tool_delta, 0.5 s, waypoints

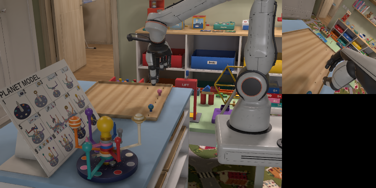R 48 464 1513, 0 100 -6, 8 6 99, 31, tips 21 40 177, 34 92 178, 9 92 178, -14 57 94, -30 56 84. Base. Camera 590, -1 33 94, 100 2 0

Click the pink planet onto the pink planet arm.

R481627524494501490501t500500500i500499500r500500500l500500500
